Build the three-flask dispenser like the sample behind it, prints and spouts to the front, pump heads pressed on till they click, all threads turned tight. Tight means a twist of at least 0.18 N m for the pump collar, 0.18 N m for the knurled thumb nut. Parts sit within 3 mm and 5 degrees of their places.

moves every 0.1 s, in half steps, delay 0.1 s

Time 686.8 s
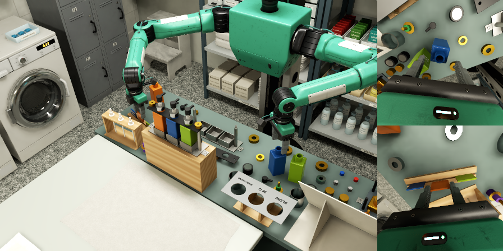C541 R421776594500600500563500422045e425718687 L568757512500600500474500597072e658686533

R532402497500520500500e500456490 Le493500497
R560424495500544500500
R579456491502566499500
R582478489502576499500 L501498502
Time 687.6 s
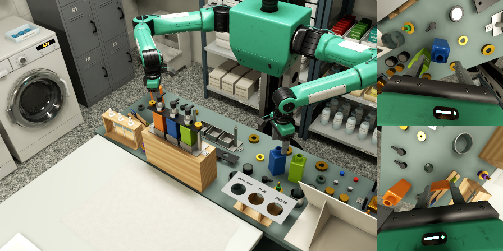C541 R446755590500600500487500401045e426709682 L568757512500600500474500597072e658686533

R561484494502580499500e506486474
R559484493500578497500e508488470
R559486493499578498500e508488473
R557484494500578500500
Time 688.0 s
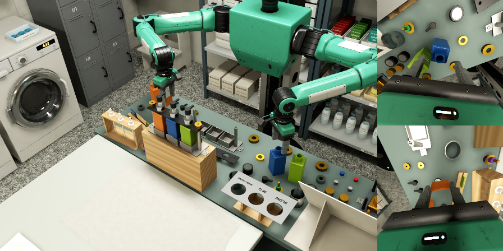C541 R460752588500600500430500429045e428705675 L568757512500600500474500597072e658686533

R560482495500580500500
R560486495500578497500
R561488494499578498500
R563490493500580500500
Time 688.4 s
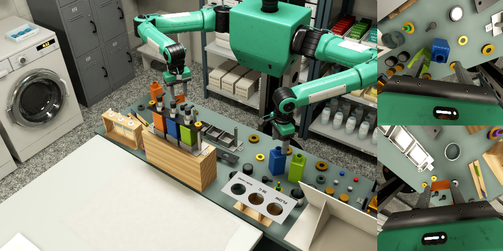C541 R471749587500600500404500472045e429703671 L568757512500600500474500597072e658686533

R566490493502580499500
R570492492500578497500
R578498492499578498500
R582520492500572500500
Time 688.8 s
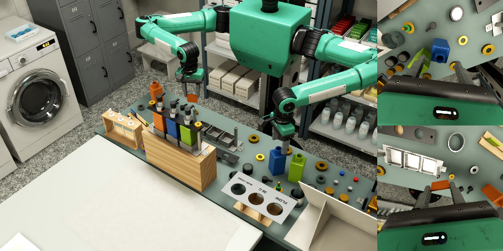C541 R488748584500600500407500536045e434700660 L568757512500600500474500597072e658686533

R581544490502564499500e526504446
R553574495502540499500
R520594501
R501590504
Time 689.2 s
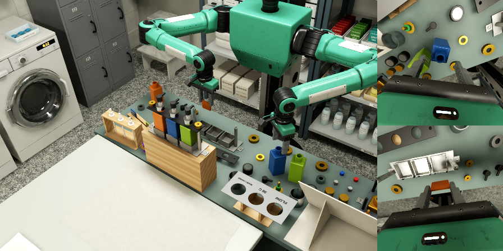C541 R500762582500600501422499562045e437705652 L568757512500600500474500597072e658686533

R498572504497500500500
R500546503
R500526503
R500512503
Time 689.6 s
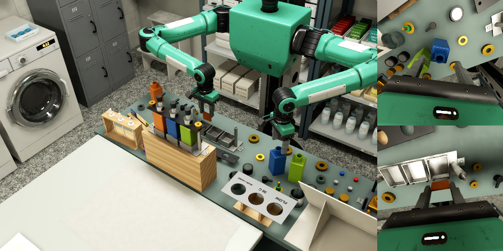C541 R499773583500600500422500562045e437711652 L568757512500600500474500597072e658686533

hold
hold
hold
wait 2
R500502503
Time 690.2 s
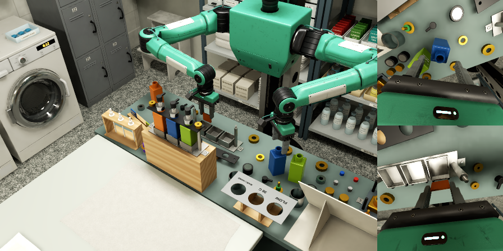C541 R499775583500600500422500562045e437712652 L568757512500600500474500597072e658686533

R499506506
R498508504
R498510504
R500510503
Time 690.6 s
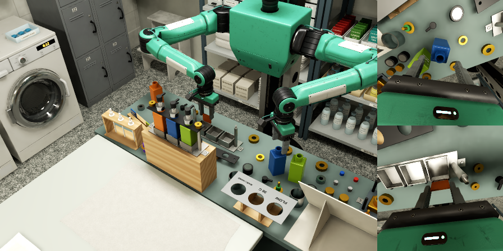C541 R499776583500600500422500562045e437712652 L568757512500600500474500597072e658686533

R500510503
R498510501
R498510501
R500510503
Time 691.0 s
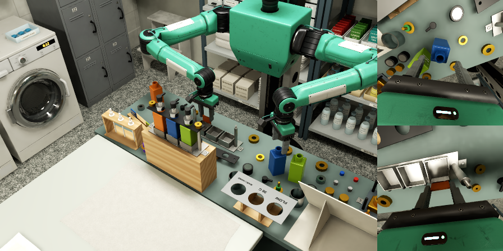C541 R499779583500600500422500562045e437714652 L568757512500600500474500597072e658686533

R500510503
R500510503
R500510503
R500510503
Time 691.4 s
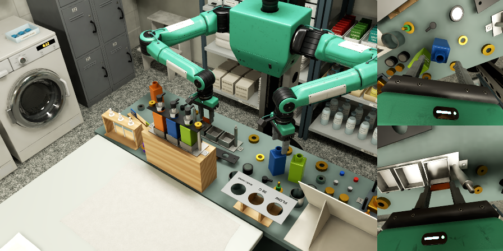C541 R499781583500600500422500562045e437715652 L568757512500600500474500597072e658686533

R502510503500502500500
R502508503
R500506503
hold
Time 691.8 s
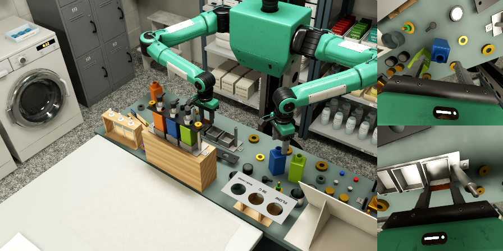C541 R499783583500600500422500563045e437716652 L568757512500600500474500597072e658686533

hold
R500500503500500500510
R500500503500500500509
R500500503
hold
